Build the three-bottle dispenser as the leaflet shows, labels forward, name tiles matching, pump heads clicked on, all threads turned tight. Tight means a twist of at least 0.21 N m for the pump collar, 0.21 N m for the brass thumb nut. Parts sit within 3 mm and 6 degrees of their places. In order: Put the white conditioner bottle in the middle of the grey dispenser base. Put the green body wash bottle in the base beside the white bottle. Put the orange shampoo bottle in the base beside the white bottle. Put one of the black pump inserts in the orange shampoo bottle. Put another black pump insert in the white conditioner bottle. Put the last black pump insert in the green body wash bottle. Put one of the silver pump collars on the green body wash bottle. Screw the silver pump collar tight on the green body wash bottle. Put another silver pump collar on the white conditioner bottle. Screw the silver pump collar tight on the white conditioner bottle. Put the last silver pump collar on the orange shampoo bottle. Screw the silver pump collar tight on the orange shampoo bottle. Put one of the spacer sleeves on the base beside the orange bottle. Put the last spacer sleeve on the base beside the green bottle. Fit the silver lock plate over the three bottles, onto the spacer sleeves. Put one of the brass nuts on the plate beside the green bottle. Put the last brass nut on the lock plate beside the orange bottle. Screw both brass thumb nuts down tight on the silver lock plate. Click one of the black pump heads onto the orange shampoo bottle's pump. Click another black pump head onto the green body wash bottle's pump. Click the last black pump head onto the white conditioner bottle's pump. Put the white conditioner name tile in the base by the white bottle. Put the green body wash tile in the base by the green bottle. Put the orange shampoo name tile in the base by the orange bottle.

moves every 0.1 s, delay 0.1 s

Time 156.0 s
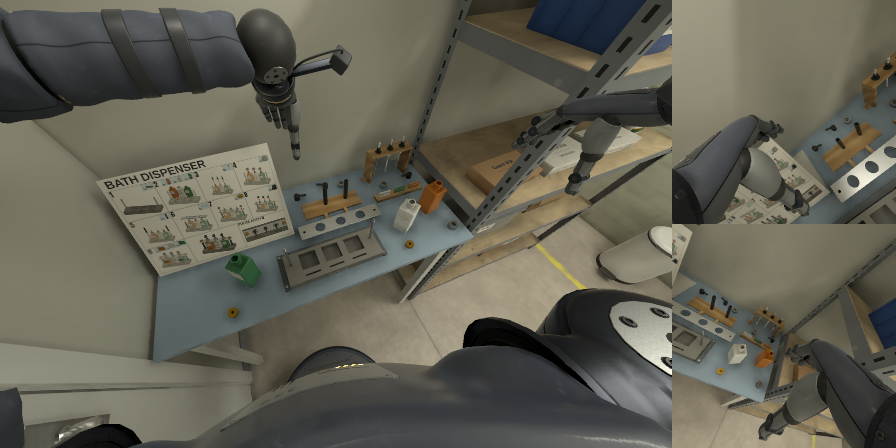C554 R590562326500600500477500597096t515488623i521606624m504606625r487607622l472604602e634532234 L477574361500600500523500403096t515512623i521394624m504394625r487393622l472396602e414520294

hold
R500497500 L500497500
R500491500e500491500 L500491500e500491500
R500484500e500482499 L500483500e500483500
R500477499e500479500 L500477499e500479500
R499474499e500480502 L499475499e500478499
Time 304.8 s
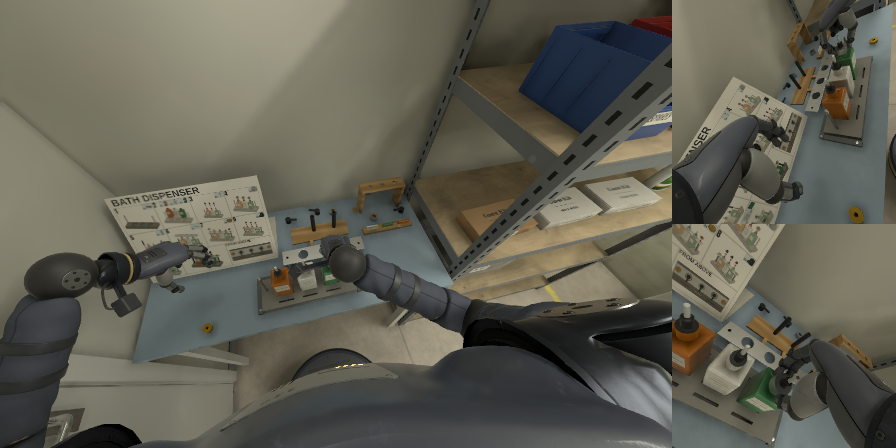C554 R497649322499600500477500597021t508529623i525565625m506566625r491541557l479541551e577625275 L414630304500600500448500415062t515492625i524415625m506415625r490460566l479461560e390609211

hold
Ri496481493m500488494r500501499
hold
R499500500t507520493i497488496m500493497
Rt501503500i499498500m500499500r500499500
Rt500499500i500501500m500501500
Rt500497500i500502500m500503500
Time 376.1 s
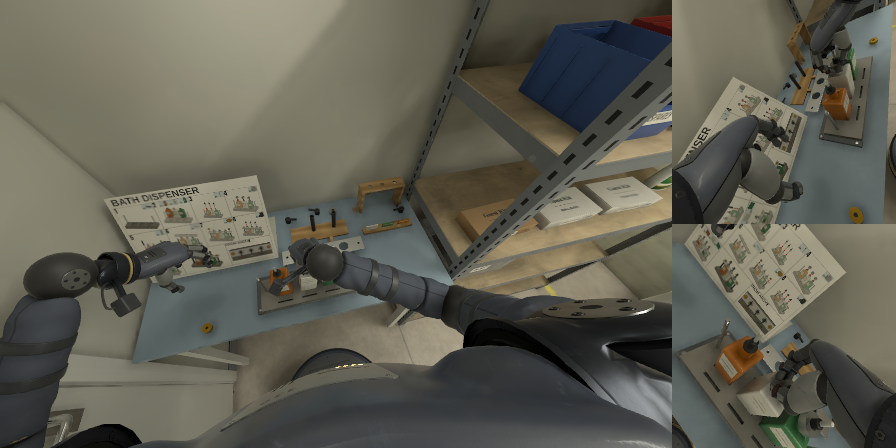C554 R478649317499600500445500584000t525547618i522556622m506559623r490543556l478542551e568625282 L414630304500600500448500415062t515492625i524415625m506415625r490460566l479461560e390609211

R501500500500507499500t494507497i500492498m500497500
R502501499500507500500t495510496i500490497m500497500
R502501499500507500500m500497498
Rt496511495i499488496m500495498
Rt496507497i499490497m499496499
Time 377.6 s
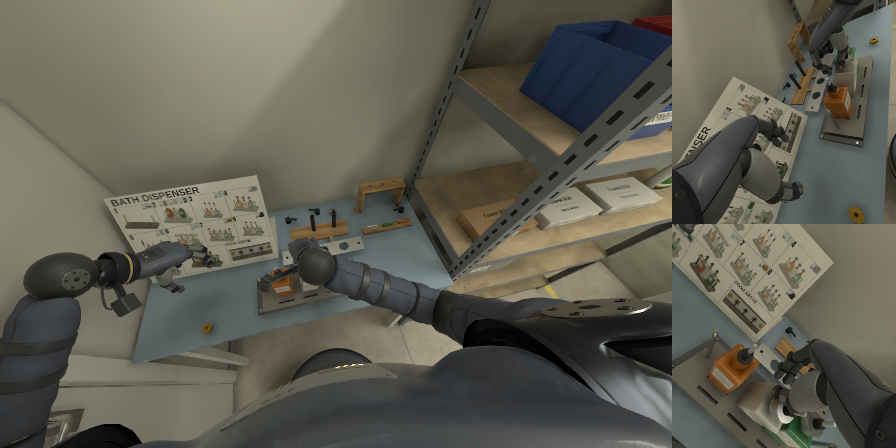C554 R477648318500600500458499591008t517536624i524559626m506560625r490541565l479540558e564626280 L414630304500600500448500415062t515492625i524415625m506415625r490460566l479461560e390609211

Rt493488501
hold
R502501499
R500501500t493489501
R498501502
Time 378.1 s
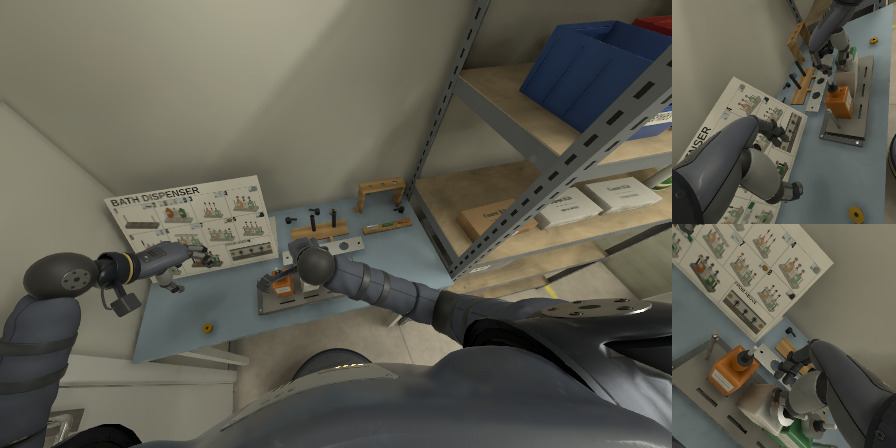C554 R477648318499600501458499591011t515533624i524559626m506560625r490541566l478539560e563626280 L414630304500600500448500415062t515492625i524415625m506415625r490460566l479461560e390609211

R496501503t494491501
R494500504t495493501
R492498505t497497501
R490494506t499500500
R489489507t504507499
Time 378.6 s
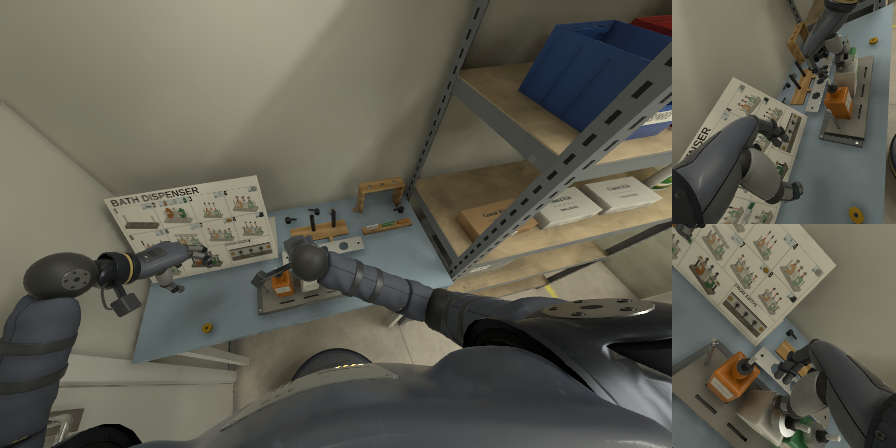C554 R474648320500600500458500591020t509524626i524559626m506560625r490541566l478539560e559626282 L414630304500600500448500415062t515492625i524415625m506415625r490460566l479461560e390609211

R490486507t505509499
R492482506
R496478504
R499475501t501500500i500502500m500502500
R500481500t501491500i500510500m500510500
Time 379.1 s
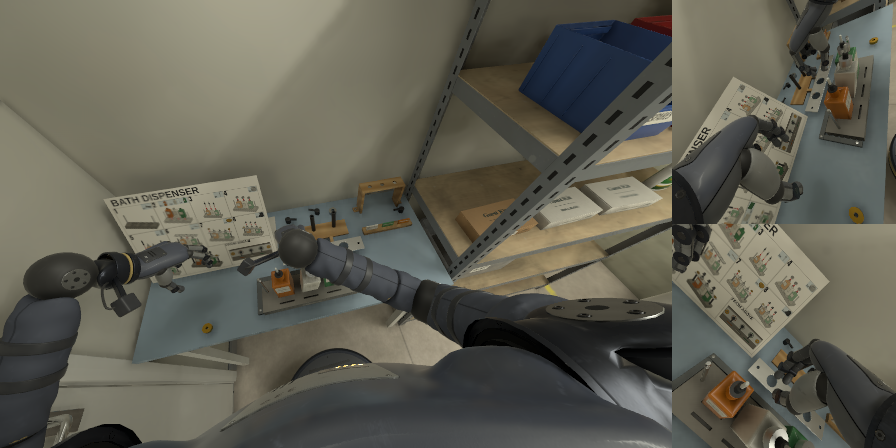C554 R469639323500600500458500591011t514533625i524559626m506560625r490541566l478539560e552624286 L414630304500600500448500415062t515492625i524415625m506415625r490460566l479461560e390609211

Rt501482500i500518500m500518500
R500499500i500516500m500516500
hold
hold
hold
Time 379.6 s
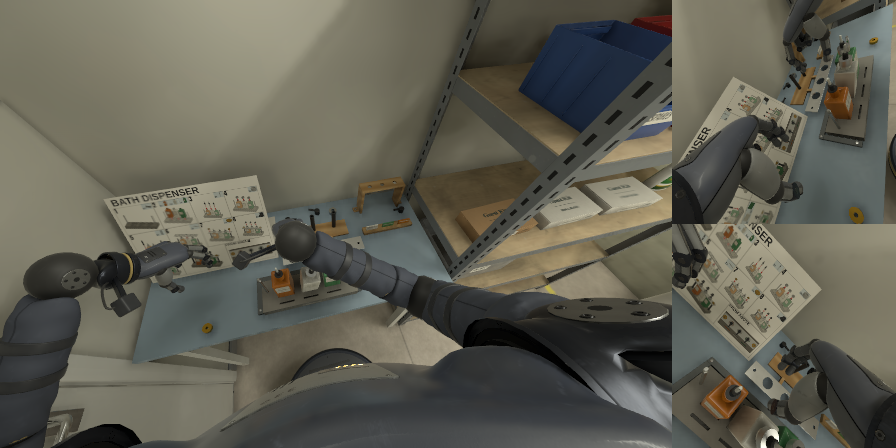C554 R469634323500600500458500591045t515517625i524577626m506577625r490541566l478539560e550623287 L414630304500600500448500415062t515492625i524415625m506415625r490460566l479461560e390609211

hold
hold
hold
R511497492500489500500t500499500i500501500m500501500
R523494485500478500500e539497506
R529494482500474500500
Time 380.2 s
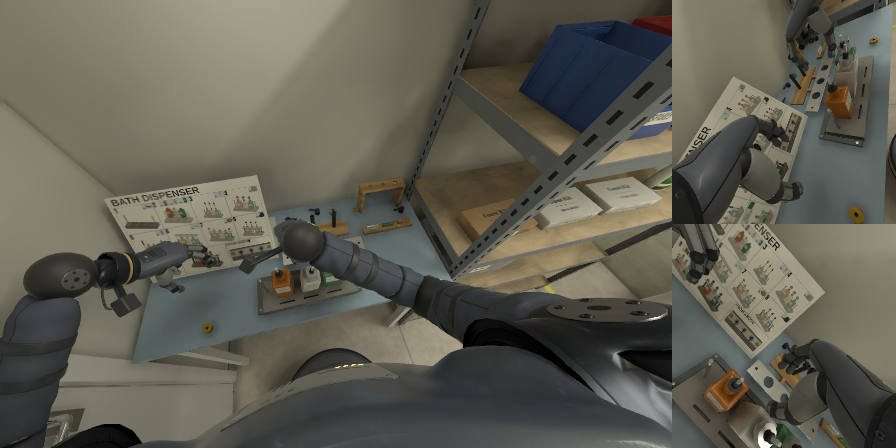C554 R473633321500600500447500585048t515515625i524578626m506579625r490541566l478539560e554623288 L414630304500600500448500415062t515492625i524415625m506415625r490460566l479461560e390609211

R528496482500473500500
R522508486499474500500
R514521491499478500500
R506528495499487500500
R502528498
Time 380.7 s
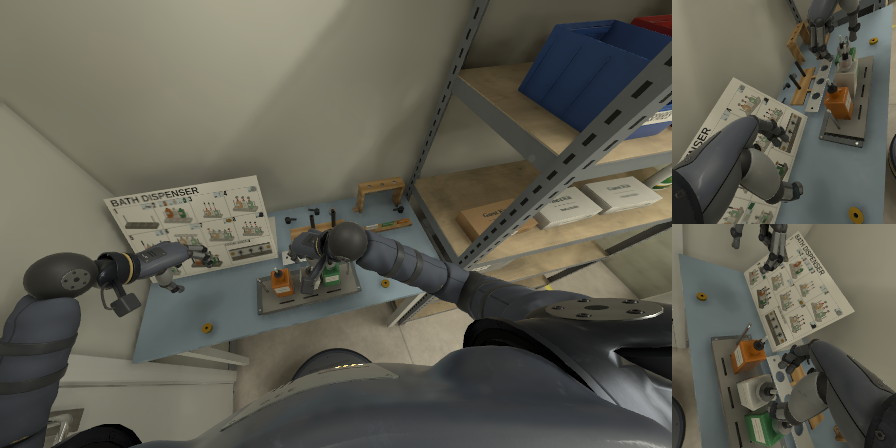C554 R483638314500600500416500554049t515515625i524579626m506579625r490541566l478539560e576619289 L414630304500600500448500415062t515492625i524415625m506415625r490460566l479461560e390609211

R501523500
R500517500t500505500i500496500m500496500
R500509500t500513500i500488500m500488500
Ri500488500m500488500
Rt500505500i500495500m500495500
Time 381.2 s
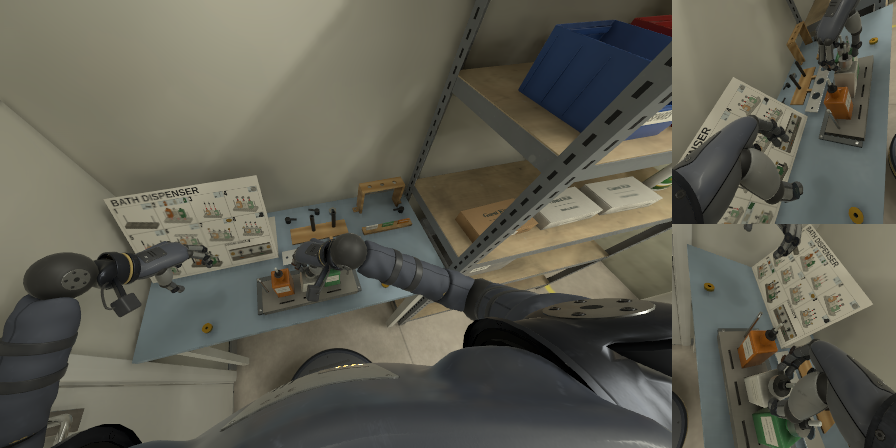C554 R483647313500600500415500553035t515522625i524572626m506572625r490541566l478539560e580620285 L414630304500600500448500415062t515492625i524415625m506415625r490460566l479461560e390609211

Rt500505498i500497499m500498499r500500499
Rt501510497i499496498m500496498r500500497l501501498
R500500500t501514496i499493498m500494498
R499501501m500494498r500500497l501501497
R497501502m500493498r500500497
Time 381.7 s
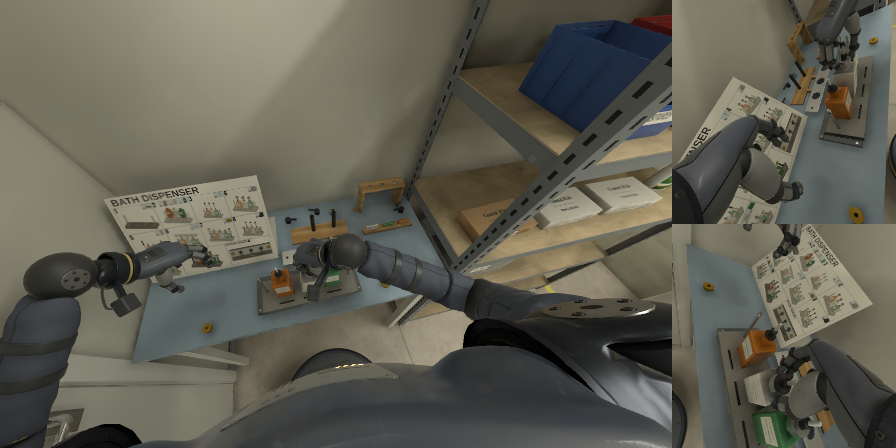C554 R483647313500600500415500553026t515527624i524568625m506569625r490541563l479540558e580620285 L414630304500600500448500415062t515492625i524415625m506415625r490460566l479461560e390609211

R496501503l500500498
R495501503r500500497l500500498
R495501502l500500498
R496501502
R496501502i499493499r500501497l500501498
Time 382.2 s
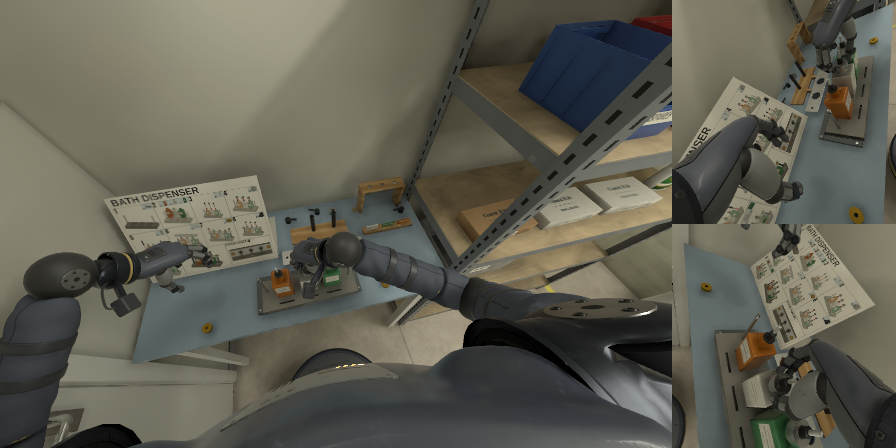C554 R481648315500600500415500553025t515528624i524568625m507568625r490541560l479540554e578621286 L414630304500600500448500415062t515492625i524415625m506415625r490460566l479461560e390609211

R496501503
R496501503
R496502503r499501498l500501498
hold
Rt500508498i499495498m499495498r500501499
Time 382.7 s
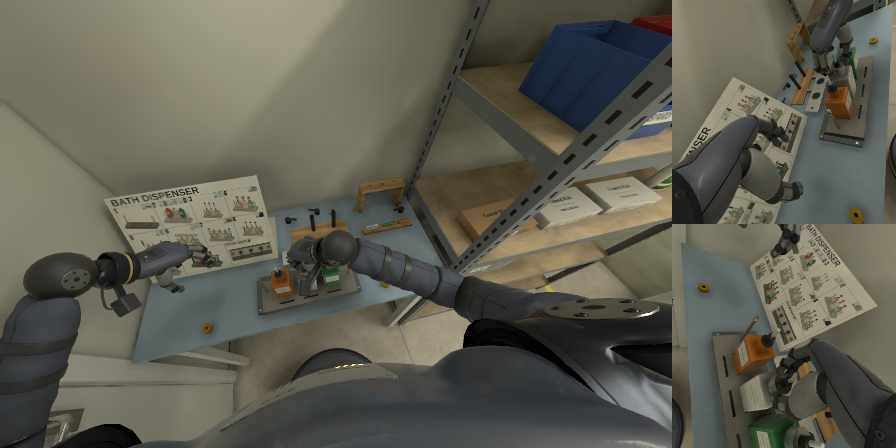C554 R479649316500600499415500553025t516528624i524567625m507568625r490542557l478541552e576621286 L414630304500600500448500415062t515492625i524415625m506415625r490460566l479461560e390609211

Rt500503500i500499500m500498500r500500501l500500501
Rt500499500i500501500m500501500r501499501
Rt500498500i500503500m501503500
Rt500497500i500504500m500504500l501499501
R500500500t500496500i500505500m500505500
Rt500494500i500506500m500505500r499500503l501498503
Rt499494500r499499504l500499504
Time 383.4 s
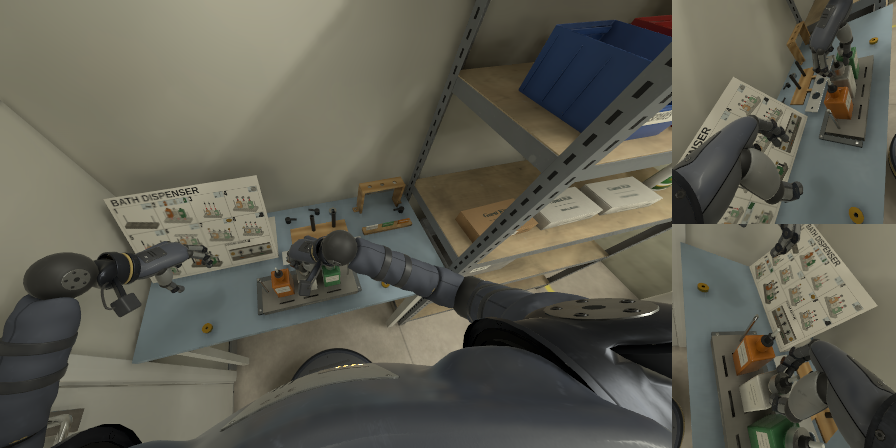C554 R479649316500600500415500553033t516524624i524572625m507572625r491541557l479541553e576621286 L414630304500600500448500415062t515492625i524415625m506415625r490460566l479461560e390609211

Rm500502500l500499503
Rr500501504
Rr500501504l500500502
hold
hold
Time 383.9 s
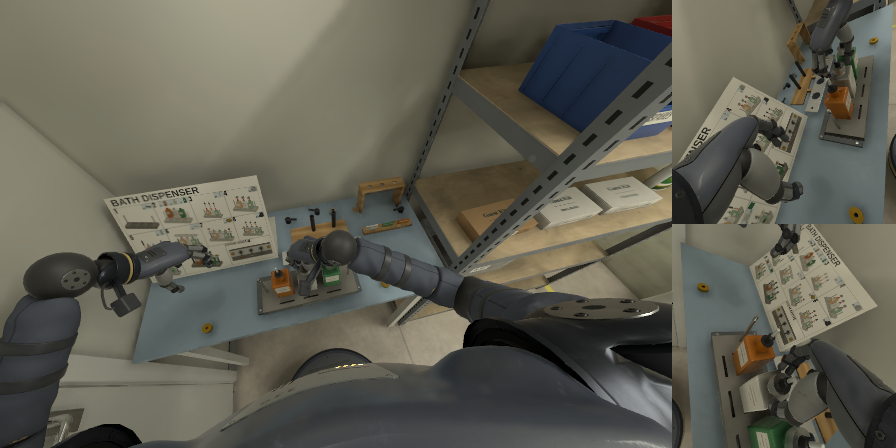C554 R479649316500600500415500553042t515518624i524576625m507576625r490541563l478539557e576621286 L414630304500600500448500415062t515492625i524415625m506415625r490460566l479461560e390609211

R500484500r500499501l501500502
R501468502r500499501
R503463510500501500500
R505469522500502500500t500499500i500501500m500501500r500500501
R509487537500503500500
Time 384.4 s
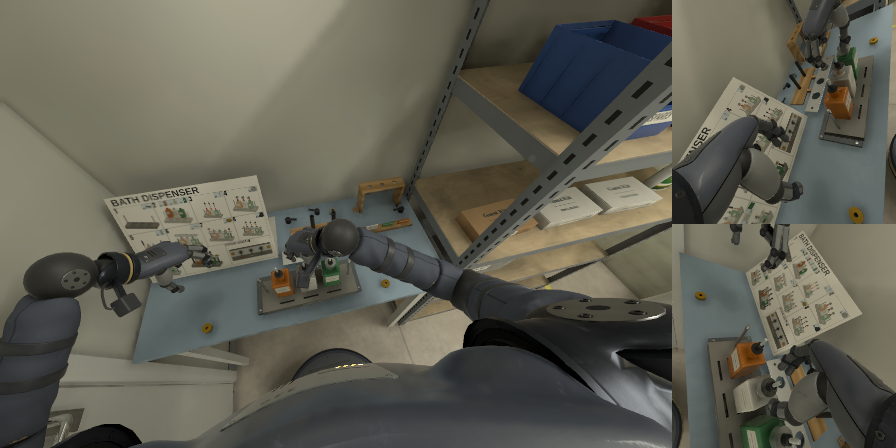C554 R480638318500600500415500553043t515518624i524576625m507576625r490540566l479539559e574619291 L414630304500600500448500415062t515492625i524415625m506415625r490460566l479461560e390609211

R512505549500504500500
R513513553500504500500
R513515553500505500500
R513517552500505500500
R513517552501504500500
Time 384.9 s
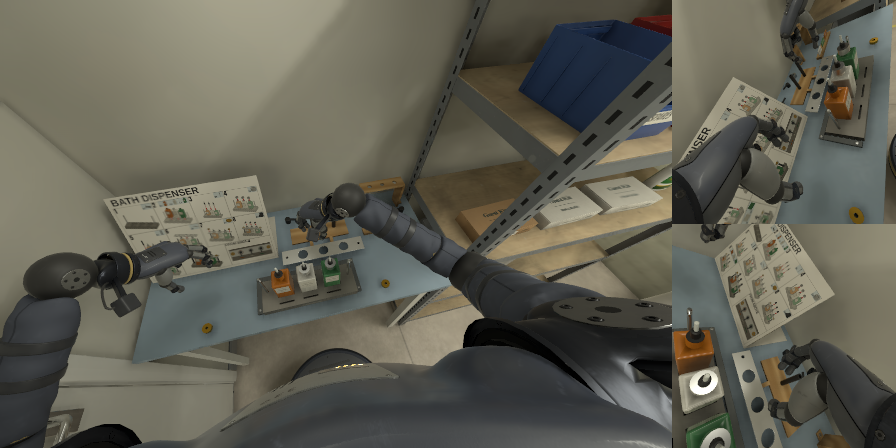C554 R485639343500600499419500559044t515517624i524577625m507577625r490540566l479539560e575614298 L414630304500600500448500415062t515492625i524415625m506415625r490460566l479461560e390609211

R513516552501504500500
R513516552501505500500
R513517552501505500500
R512518551501505500500
R511523548501504501500
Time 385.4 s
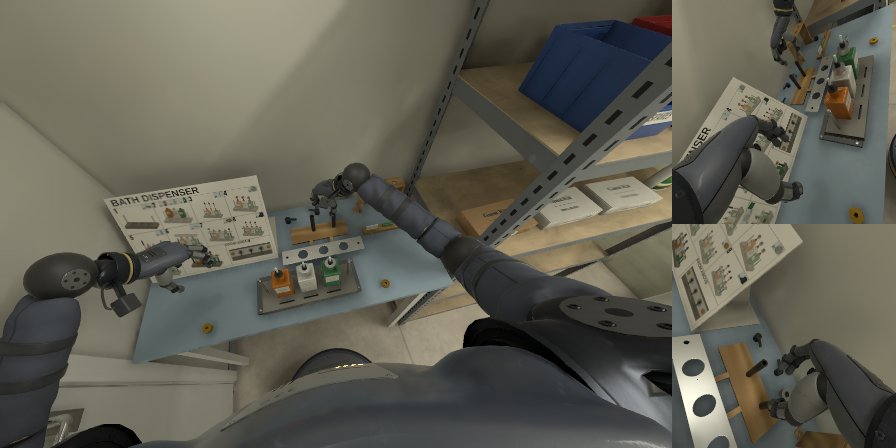C554 R493648372500600499425501566044t515517624i524577625m507577625r490540566l479539560e571609305 L414630304500600500448500415062t515492625i524415625m506415625r490460566l479461560e390609211

R510529543501504500500
R508534533501504500500
R504536521501504500500
R502534509
R500527503501501500500
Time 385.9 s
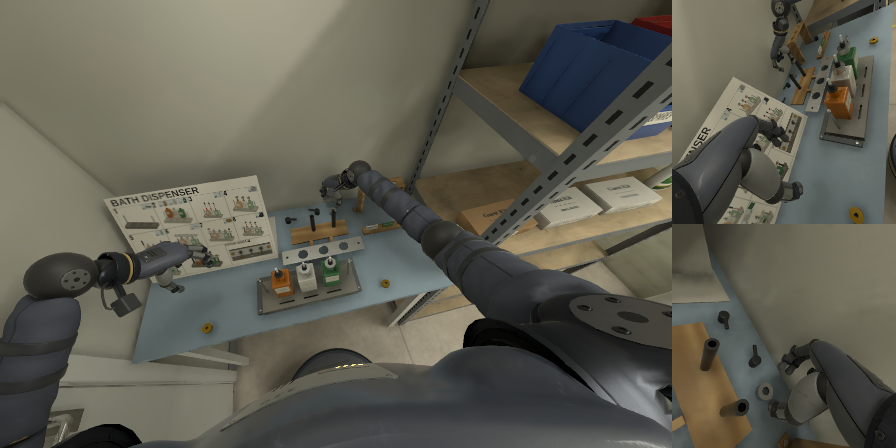C554 R498665393500600499430500572044t515517624i524577625m507577625r490540566l479539560e559604312 L414630304500600500448500415062t515492625i524415625m506415625r490460566l479461560e390609211

R500516500501501500500
hold
hold
hold
R500509499
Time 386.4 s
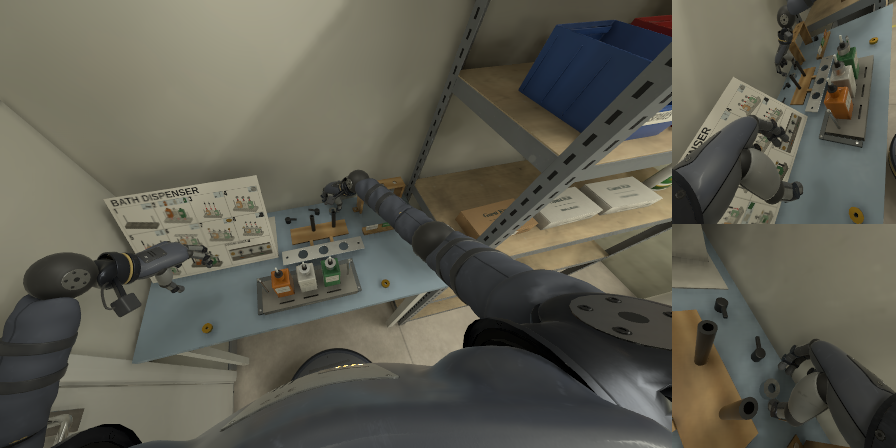C554 R498672394500600500431500573044t515517624i524577625m507577625r490540566l479539560e555605311 L414630304500600500448500415062t515492625i524415625m506415625r490460566l479461560e390609211

R500518499
R499519500
R499514501
R500508500
hold
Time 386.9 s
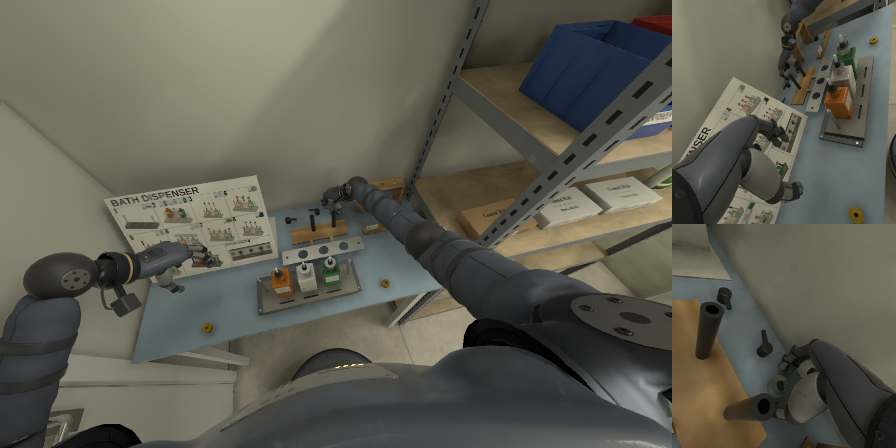C554 R498680394500600500431500573044t515517624i524577625m507577625r490540566l479539560e550604312 L414630304500600500448500415062t515492625i524415625m506415625r490460566l479461560e390609211

hold
Rt500504500i500496500m500496500
Rt500512500i500488500m500488500
Ri500488500m500488500
Rt500510500i500488500m500488500
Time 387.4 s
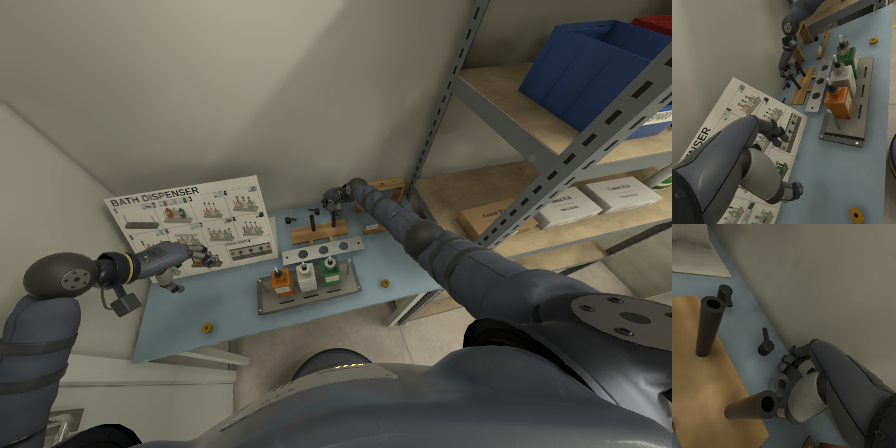C554 R498680394500600500431500573036t515521624i524573625m507573625r490540566l479539560e550604312 L414630304500600500448500415062t515492625i524415625m506415625r490460566l479461560e390609211

Rt500498500i500499500m500499500
Rt501511497i499495498m499495497r500500499l500500499
Rt503525492i498490496m499490495r500500497l500500497
Rt504534487i498485494m499486493
Rr500500497
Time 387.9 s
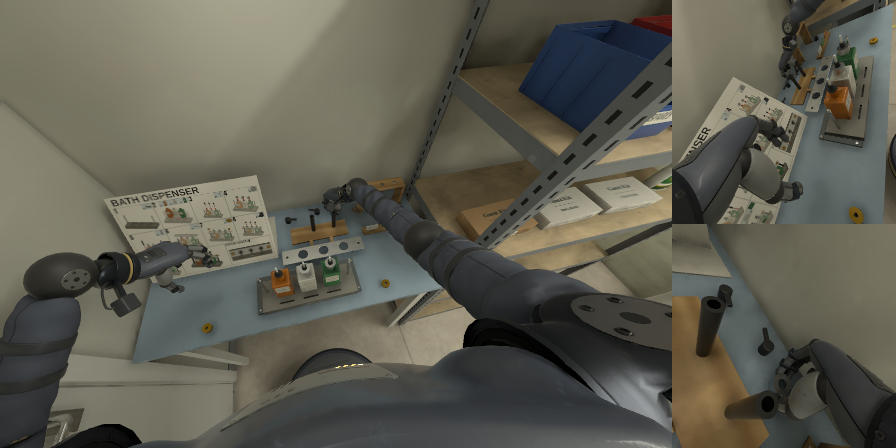C554 R498680394500600500431500573025t515526624i524566625m506565625r490540565l479539559e550604312 L414630304500600500448500415062t515492625i524415625m506415625r490460566l479461560e390609211

Ri498483495m499485494r500500497l501501498
Rl501501498
Rt503531488r500500497l501501498
Ri497483494m500484493r500500497l500500498
R500498500500499500500t502527490i497484495m501485494l500500498
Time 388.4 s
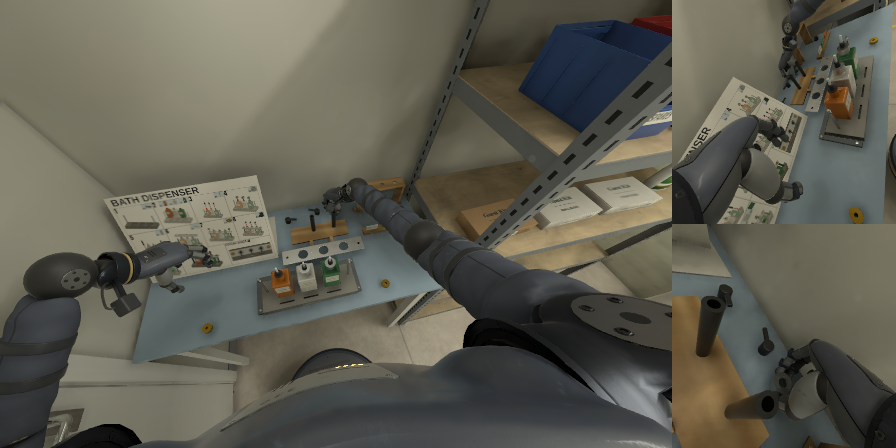C554 R498680394500600500431500573022t516528624i525566625m505566625r490540561l479540555e550604312 L414630304500600500448500415062t515492625i524415625m506415625r490460566l479461560e390609211

R500485500500494500500t501521493i497488496m501489496r500501497l500500498
R499471499500488500500l500501498
R498461494500482500500t501523492i497487496m500488495
R495457488499477500500t502526490i497485495m500486494r499501499l500501499
R491459478499474500500t502530489i497484495m500485494l500501499
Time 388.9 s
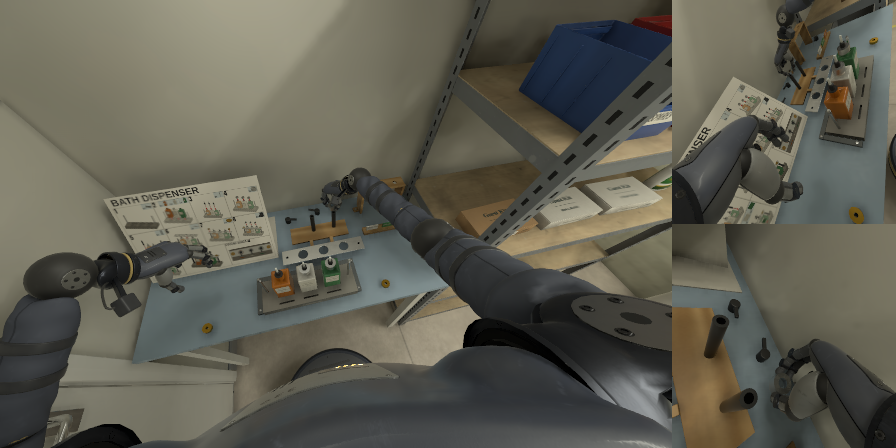C554 R497669393500600500420500560023t515528624i524566625m506566625r490541557l478541552e556603313 L414630304500600500448500415062t515492625i524415625m506415625r490460566l479461560e390609211

R486464469500472500500t502531488i497483494m499484493r500501499e516495503
R483473461500472500500r500501499
R481478457499472500500
R480483455498472500500
R479484455499472500500
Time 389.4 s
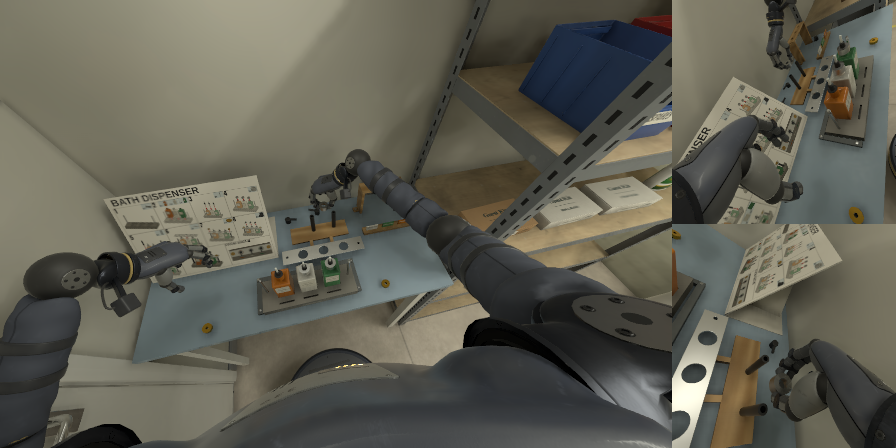C554 R490652375500600501401500513022t515528624i524566625m505565625r490542556l478542551e563602313 L414630304500600500448500415062t515492625i524415625m506415625r490460566l479461560e390609211

R479484455499472500500
R479484455499472500500
R479484454499472500500
R479484454499472500500
R479483455499472500500
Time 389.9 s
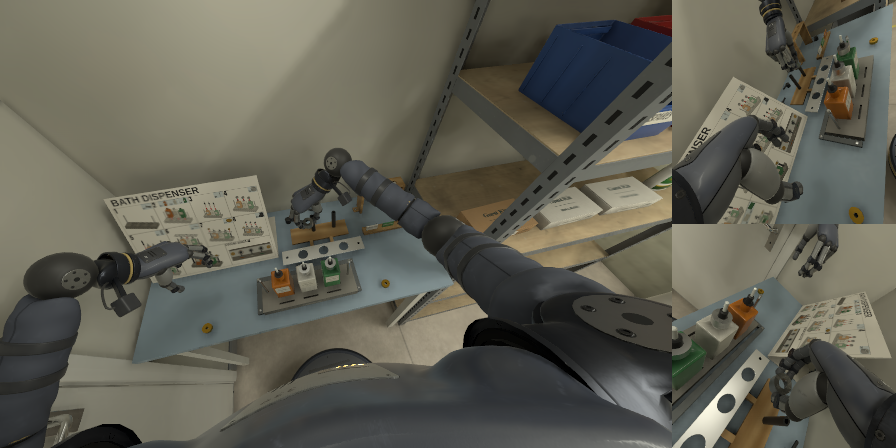C554 R478643350500600501408501461022t515528624i524566625m505565625r490543556l478542551e560602314 L414630304500600500448500415062t515492625i524415625m506415625r490460566l479461560e390609211

R479484455499473500500
R479484455499473500500
R479484455499472500500e474492504
R479488455499472500500e475487507
R480494457500474500500e475489505
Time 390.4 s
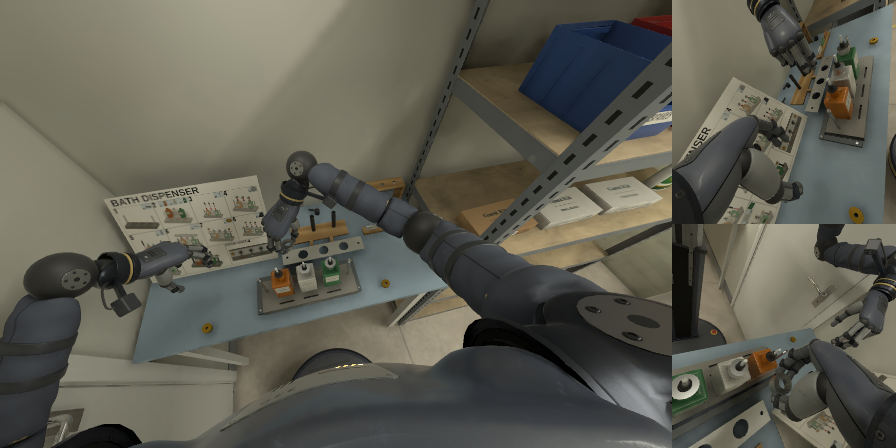C554 R467634326500600500441500419022t515528624i524566625m505565625r490543556l478542551e548600315 L414630304500600500448500415062t515492625i524415625m506415625r490460566l479461560e390609211

R487510470500481500500
R494525485499489499500t501528490i498484495m501486494r500501500
R498529495499495500500t501529489m501485494
R500524499t500522493i498487496m501489496
R501514500500500500500t501523492
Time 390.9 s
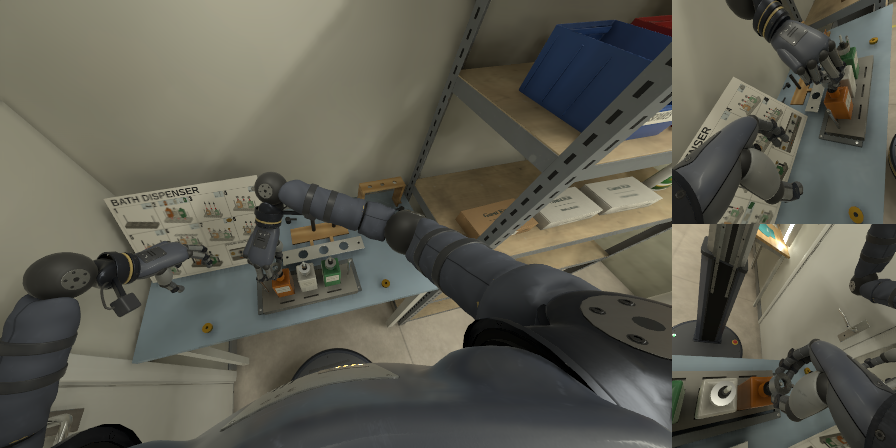C554 R461641312500600500468500405022t514528624i524565625m506566625r490543556l478542551e539599314 L414630304500600500448500415062t515492625i524415625m506415625r490460566l479461560e390609211

Rm500488495
Rt503524492
hold
hold
R501500500499500500500t503522493i497488496
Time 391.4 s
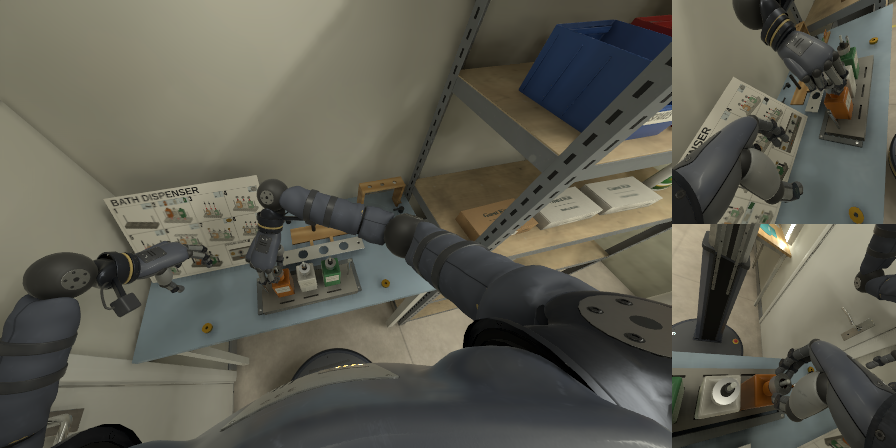C554 R461644312500600500468500405023t513527624i524565625m506566625r490543556l478542551e539600313 L414630304500600500448500415062t515492625i524415625m506415625r490460566l479461560e390609211

R501501500
R501502500499500500500
R500503499m500489496
R500504500
R500504500
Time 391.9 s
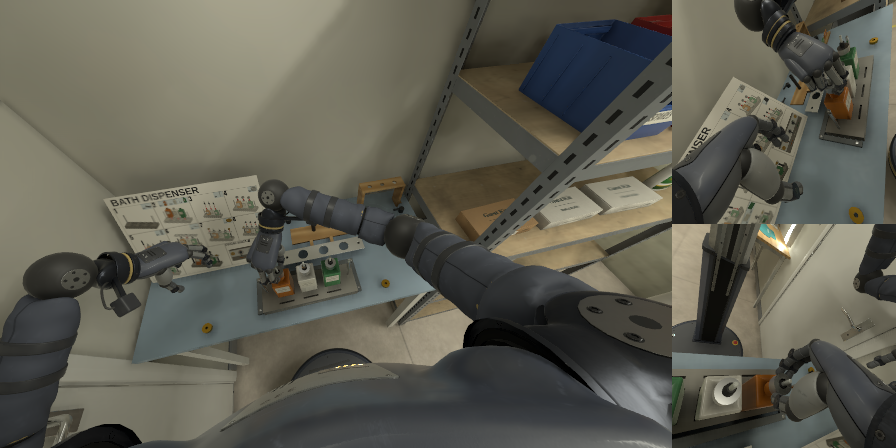C554 R461645312500600498468499405023t514527624i523565625m506566625r490543556l478542551e539601313 L414630304500600500448500415062t515492625i524415625m506415625r490460566l479461560e390609211

R500505500t502524492i498487496
R500504500t502522493i498488496
hold
Rt502524492i498487496
R501501500t503527490i498485495m499487494
Rt503524492i498487496m500488495
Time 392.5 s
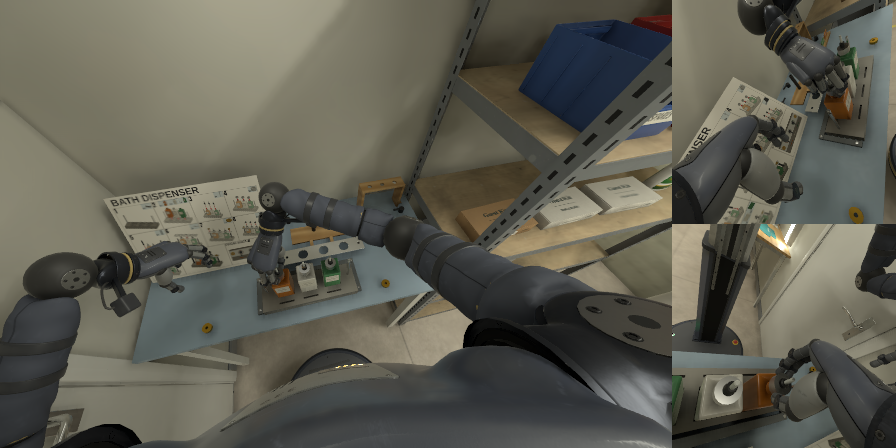C554 R461647312500600498468499405023t514527624i524565625m507566625r490543556l478542551e539601313 L414630304500600500448500415062t515492625i524415625m506415625r490460566l479461560e390609211

R500501500500504500500t503526491i497486496m500487495
R500501500501522500500t503524492i497487496m500488496
R501501499502541500500t502521494i498489497m499490497
R501501499501550500500t502518495i498490497m499491497
R501501500500552500500t502516496i498491497m500492497
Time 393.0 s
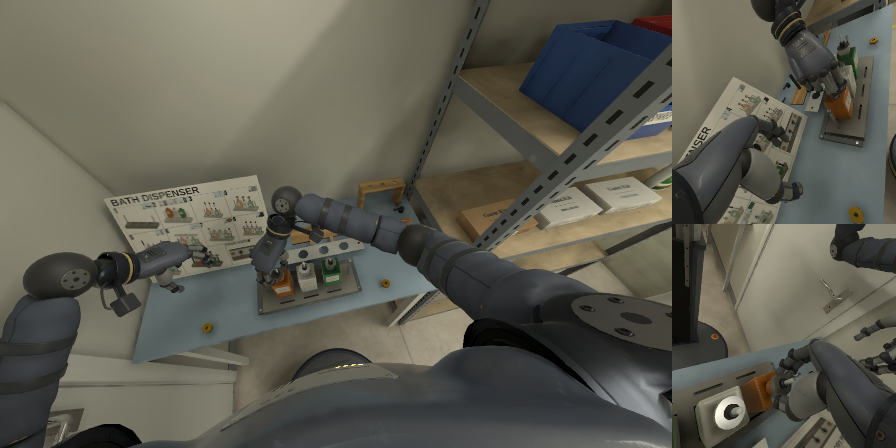C554 R461647312501600500433501426023t514527624i524565625m506566625r490543556l478542551e547605310 L414630304500600500448500415062t515492625i524415625m506415625r490460566l479461560e390609211

R500501500500552500500t502514497i498492498m501493498
R500501500501552500500t502513497i498493498m501494498
R500501500501552500500t502516496i498492498m500493498e511525465
R500501499500552501500
R500501499500552501500
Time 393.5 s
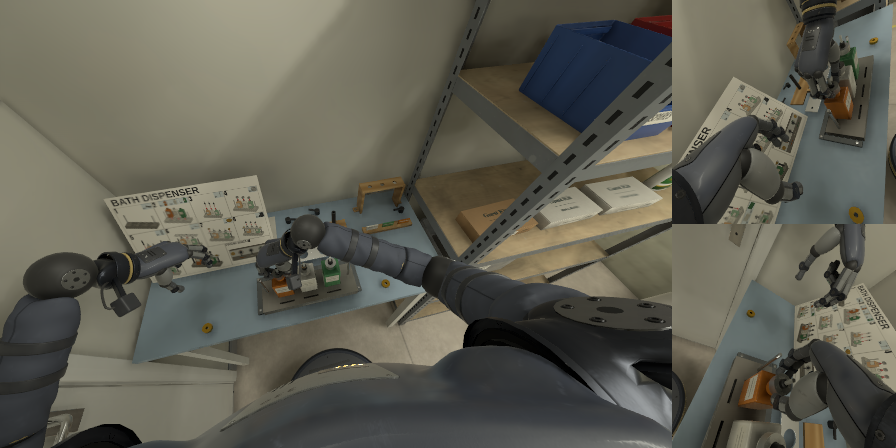C554 R461647312501600500401501514024t514526624i523565625m507566625r490543556l478542551e560618297 L414630304500600500448500415062t515492625i524415625m506415625r490460566l479461560e390609211

R500501500501553500500t503516496
R500501500501553499500
R500501500500552499500
R500501499500552499500e463503480
R500501499501549499500t501512497i499494498m500494498e468494505
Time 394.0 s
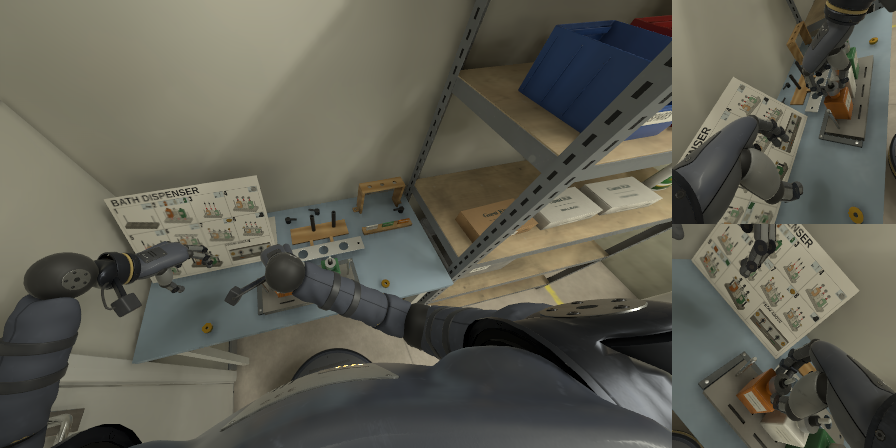C554 R461647312500600499457501590024t515527624i523566625m506566625r490543556l478542551e547628274 L414630304500600500448500415062t515492625i524415625m506415625r490460566l479461560e390609211

R501501501501531500500t500504499i500498499m500498499e482492514
R502500502t500499500i500501500m500501500
R502500501500501499500t500498500i500502500m500502500e501497510
R501500500500496499500t500497500i499503500m500503500e506497514
R500500501500478500500t500496500i500504500m500504500e521496519
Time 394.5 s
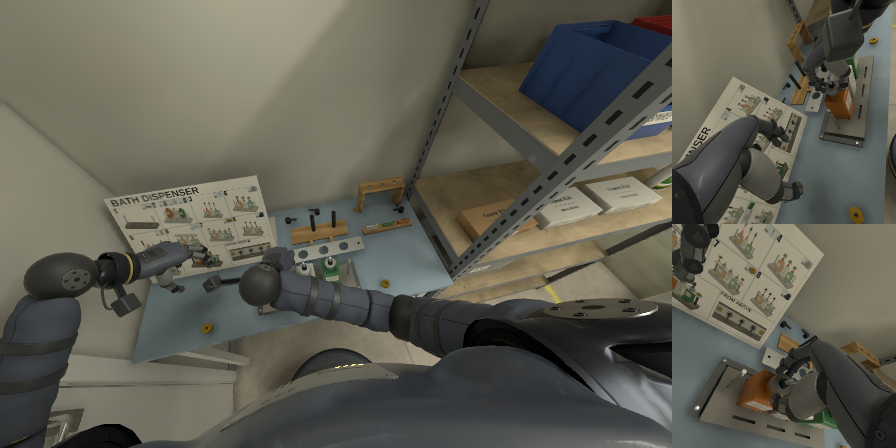C554 R461647312500600500491500600028t514524624i524568625m506568626r490543556l478542551e539626278 L414630304500600500448500415062t515492625i524415625m506415625r490460566l479461560e390609211

R500500501500459500500t501495500i500506500m500506500r500498503l501498503
R501500501500450500500t501497500i500504500m500504500r500499503l500499503
R500499500499448500500r500498506l500499504e539482536
R499499500499448501500r500499504l500499502
R499499500499448501500l501497504
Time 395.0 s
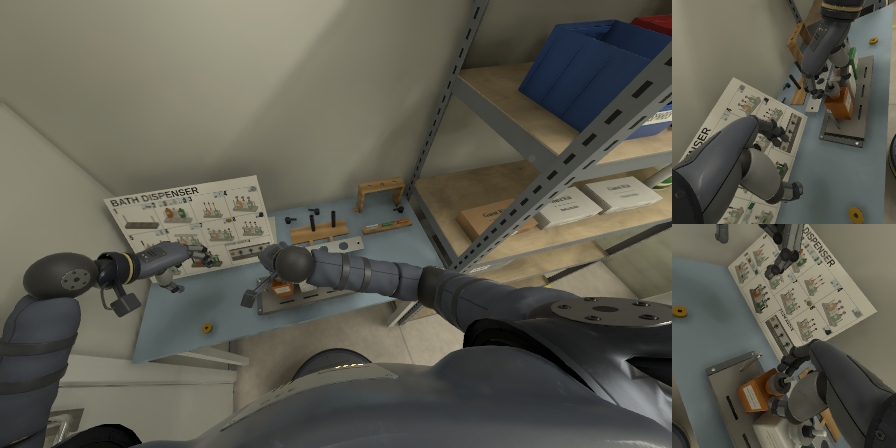C554 R461647312501600500422501563038t515520624i523573625m506573626r490541561l478541555e556620292 L414630304500600500448500415062t515492625i524415625m506415625r490460566l479461560e389609211

R499499500499449501500r500500502l501498503
R499498500499449501500r500500502l501499503
R499499501499449501500r500500502
R499499501499449501500r500500502
R499499500499448501500r500500502l500500501
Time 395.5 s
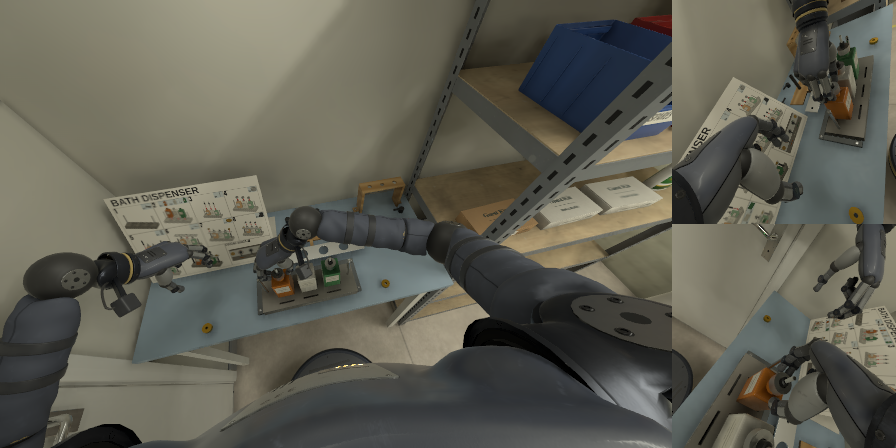C554 R461648312501600501404502472038t515520624i523573625m506573626r490541564l479539558e562604311 L414630304500600500448500415062t515492625i524415625m506415625r490460566l479461560e390609211

R498498499499448501500t500504500i500496500m500495500
R498498498499449501500t500505500
R499499498499452500500i500496500m500495500
R500499499500469500500t500504500i500496500m500495500
R500499500500492500500t500504500i500496500
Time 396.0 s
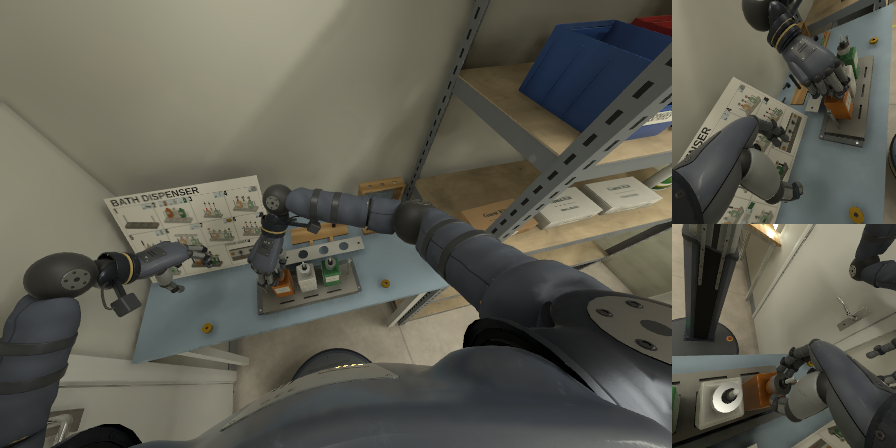C554 R461647311500600500464500407029t515524624i523569625m506568626r490541566l479538559e543595318 L414630304500600500448500415062t515492625i524415625m506415625r490460566l479461560e390609211

R501500500500520500500t500501500i500496500
R501500500500541500500t500505499i500498500m500498499l500501500
R502500501500550500500t501512497i499496499m500495498r500500497l500501498
R501500500500552500500t503518495i499494498m500493497l501500497
R500500500500551501500t503516496i499493498l501500497
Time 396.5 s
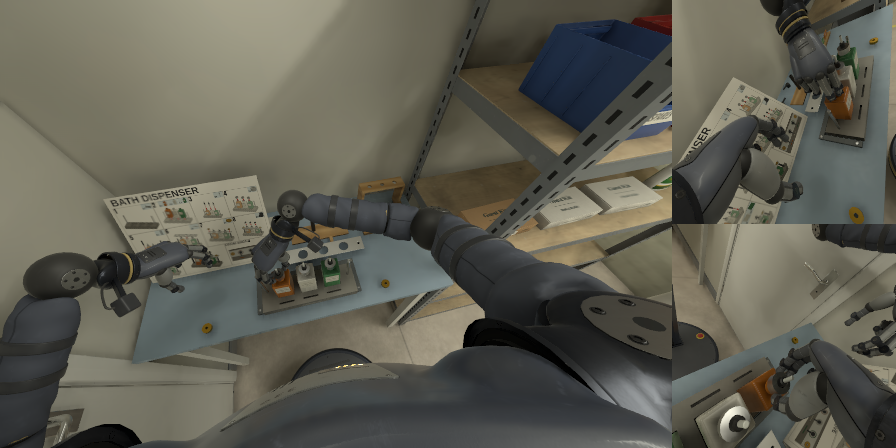C554 R461647312501600500420501440025t514526624i524567626m506565625r490541564l479539558e553598317 L414630304500600500448500415062t515492625i524415625m506415625r490460566l479461560e389609211

R499500499500550501500t503516496i499490497m500491497r500500497l501501497
R500500499500551501500l501500498e514525476
R500500500501552501500t503516496r500500497l500500498
R500500500501552500500t504516496r500500497l500500498
R500500499501552500500
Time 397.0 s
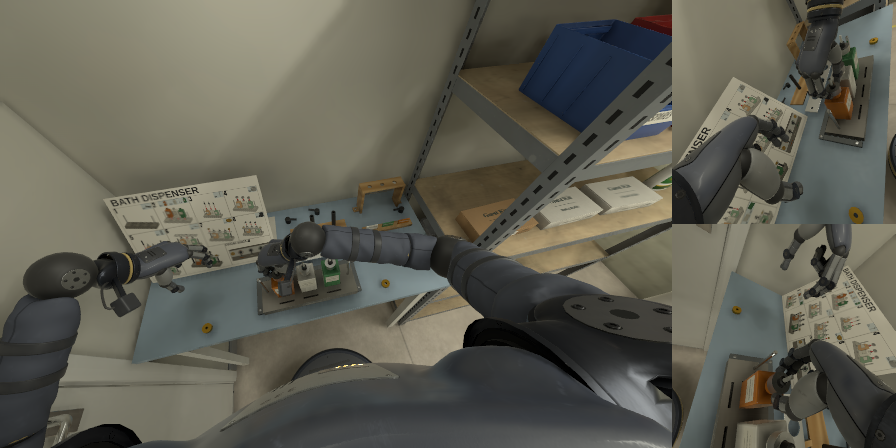C554 R461647312500600500405500532023t514527624i524567625m507564625r490541560l479539554e564610306 L414630304500600500448500415062t515492625i524415625m506415625r490460566l479461560e390609211

R500500499501552500500m499493498r500501497l500501498
R500500500501553500500
R499500500501553500500
R500499499501550500500r499501499l500501499e455509470
R500499499500533499500
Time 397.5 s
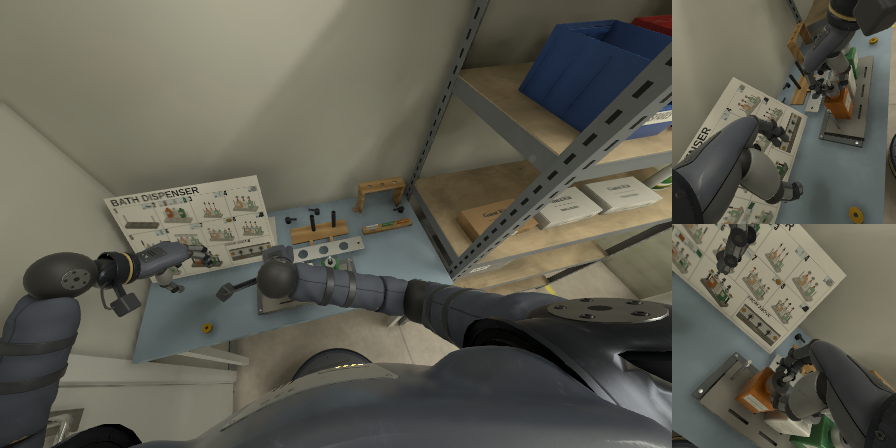C554 R461648312499600500473500596023t515527624i524567625m506563625r490541557l479540552e548624286 L414630304500600500448500415062t515492625i524415625m506415625r490460566l479461560e390609211

hold
Rt503514496i498492498m500496498r500501499l500501499
R501500500501500500500t502511497i498493498m500497498
hold
hold
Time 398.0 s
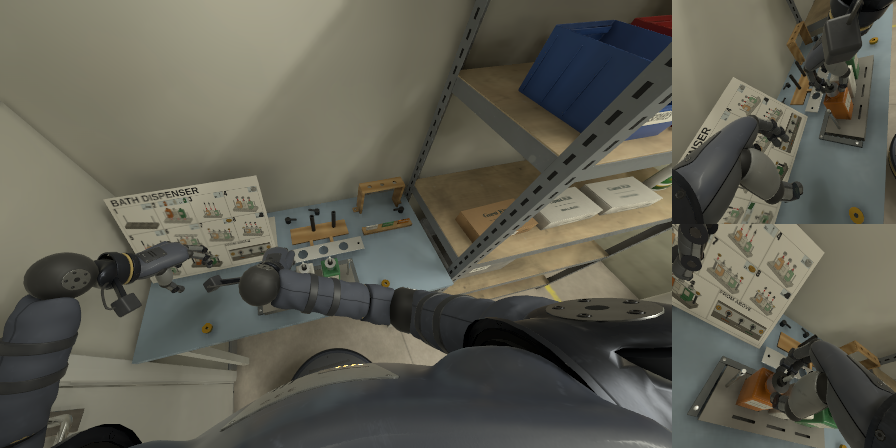C554 R461648312500600500493500600023t516527624i523567625m506564625r490543556l478542551e540625281 L414630304500600500448500415062t515492625i524415625m506415625r490460566l479461560e390609211

Rt502509498i499494499m500497499
Rt501503500i500498500m500499500
R500500500500499500500t500499500i500501500m500501500
R500500500500495500500t500498500i500502500m500502500
R500500501500478500500t500497500i500503500m500503500
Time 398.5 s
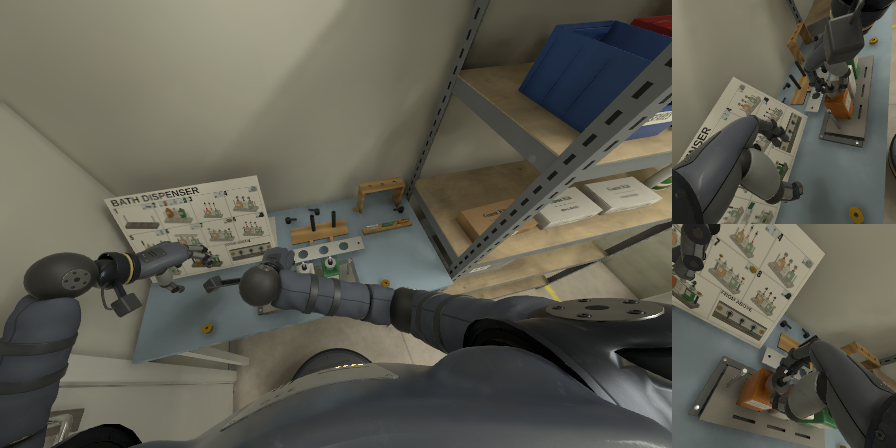C554 R461648312500600500491500600026t516525624i524569626m506565625r490543556l478542551e540625282 L414630304500600500448500415062t515492625i524415625m506415625r490460566l479461560e390609211

R500500501500459500500t500496500i500504500m500504500e537493526
R501500501500451500500m500507500r500499502l500499501
R501499501499449500500t500497500r500498506l501498505
R500499500499448500500r500499505l500498504e534475536
R499499499499448501500r500499503l501498506
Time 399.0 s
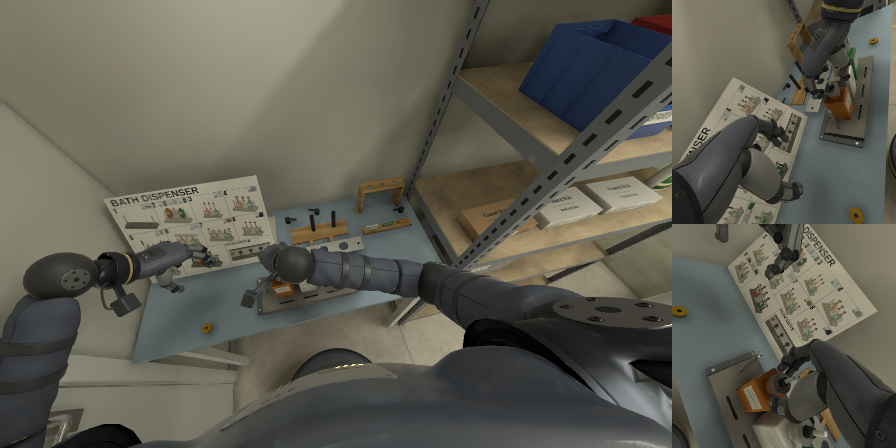C554 R461648312501600500422501563036t515521624i524573626m506572625r490541560l478540553e556619294 L414630304500600500448500415062t515492625i524415625m506415625r490460566l479461560e389609211

R499500500499449501500m501501500r500498503
R499499500499449501500r500498504l501499504
R500499501499450501500r500499503
R500499501499451501500r500500502
R499499500499450500500r500501501
